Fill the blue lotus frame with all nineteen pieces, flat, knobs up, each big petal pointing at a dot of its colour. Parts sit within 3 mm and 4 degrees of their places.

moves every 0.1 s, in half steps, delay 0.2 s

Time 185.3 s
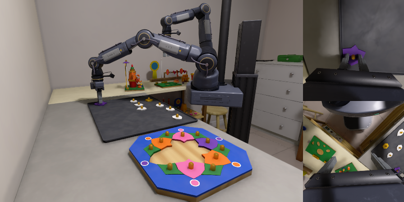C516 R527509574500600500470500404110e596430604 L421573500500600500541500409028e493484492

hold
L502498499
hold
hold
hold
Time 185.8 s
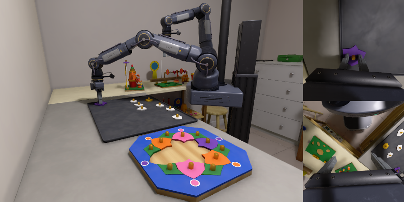C516 R527509574500600500470500404110e596430604 L421573500500600500541500409016e493484492

hold
hold
L503480501
L504460499
L511452488
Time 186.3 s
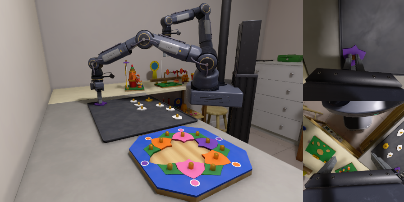C516 R527509574500600500470500404110e596430604 L421573500500600500541500409011e493484492

L518456473500498500500
L529466454
L538476439500498500500
L550488422
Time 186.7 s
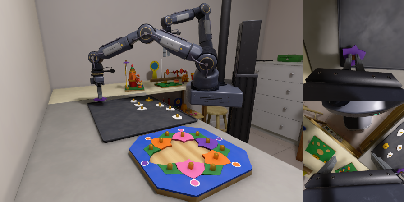C516 R527509574500600500470500404110e596430604 L424563495500600500542500409011e496475488

L556494409500498500500
L561496404500496500500
L562498401
L559498406499498498500
